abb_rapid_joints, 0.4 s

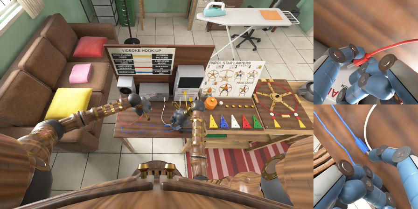R joints 42 -9 -36 103 21 -98 86, 482 -115 57, 0 45 -89, 0 -89 -45, 0, tips 0 22 146, 20 0 179, 0 -24 103, -20 0 179. L joints 55 46 -115 102 29 -65 50, 595 89 72, 30 -15 -94, -92 23 -33, 0, tips 0 -22 145, 15 -1 181, 0 25 102, -14 -1 182. Torso joints 581. Base. Head 0 60. Camera 102 1 1008, 49 0 -87, 0 -100 0
T_ROB_R: MoveAbsJ [42.2,-9.4,-36.1,103.2,21.3,-98.0,86.2], vmax, fine, tool0;
T_ROB_R: g_MoveTo 0.0;
T_ROB_R: Set_thumb [0.0,22.3,146.5];
T_ROB_R: Set_index [20.1,0.0,178.8];
T_ROB_R: Set_middle [0.0,-23.9,102.8];
T_ROB_R: Set_ring [-20.2,0.1,179.0];
T_ROB_L: MoveAbsJ [54.8,45.6,-114.9,101.7,28.5,-65.2,50.1], vmax, fine, tool0;
T_ROB_L: g_MoveTo 0.0;
T_ROB_L: Set_thumb [0.0,-22.2,144.5];
T_ROB_L: Set_index [15.0,-0.7,181.4];
T_ROB_L: Set_middle [0.0,24.7,102.3];
T_ROB_L: Set_ring [-14.5,-0.6,181.6];
Set_torso [581.1];
Set_base [0.0,0.0,0.0];
Set_head [0.0,60.2];

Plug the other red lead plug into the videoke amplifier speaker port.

T_ROB_R: Set_thumb [0.0,28.3,136.5];
T_ROB_R: Set_index [20.1,0.5,178.6];
T_ROB_R: Set_middle [0.0,-24.8,110.1];
T_ROB_R: Set_ring [-20.3,0.4,178.8];
T_ROB_L: MoveAbsJ [48.5,42.5,-107.4,96.3,24.2,-73.4,59.4], vmax, fine, tool0;
T_ROB_L: Set_thumb [0.0,-28.0,136.2];
T_ROB_L: Set_index [4.7,-0.8,176.1];
T_ROB_L: Set_middle [0.0,25.5,111.3];
T_ROB_L: Set_ring [-4.1,-0.7,176.3];
Set_head [0.2,60.2];
